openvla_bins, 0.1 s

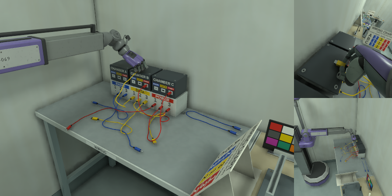R -33 -147 1290, 21 67 71, 81 29 -51, 0, tips 18 34 105, 19 60 105, 7 32 72, -8 29 65, -17 31 58. Base. Camera 1423, -2 -89 -46

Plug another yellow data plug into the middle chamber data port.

128 129 129 128 128 128 2 128 128 128 128 128 128 128 128 128 128 128 128 128 128 128 128 128 128
